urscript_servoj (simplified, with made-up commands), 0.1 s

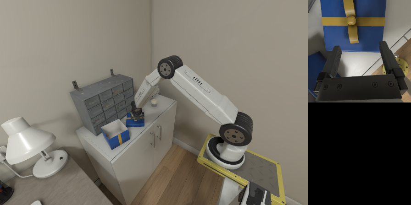R joints 1 55 92 -63 21 99, 664 -71 83, 36 -33 -87, -68 -74 0, 68. Camera 162 408 666, 49 -67 -55, -81 -59 0
servoj([0.0170, 0.9534, 1.6141, -1.0995, 0.3734, 1.7274])
rq_move(0)

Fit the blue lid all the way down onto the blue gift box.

servoj([0.0174, 0.9714, 1.5944, -1.1028, 0.3735, 1.7303])
